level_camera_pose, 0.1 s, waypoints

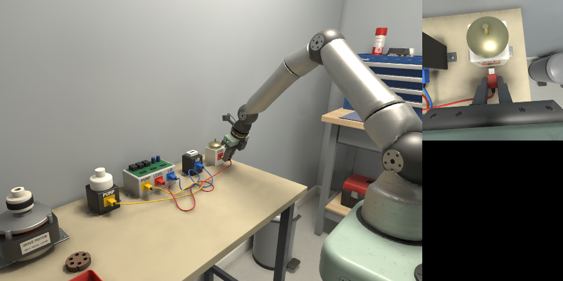R 76 461 1126, -30 91 29, 68 -1 73, 17. Camera 507, 1 33 95, 100 -2 0
R519615532470591529568499573017

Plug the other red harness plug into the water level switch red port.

R517615533470591530569499572008
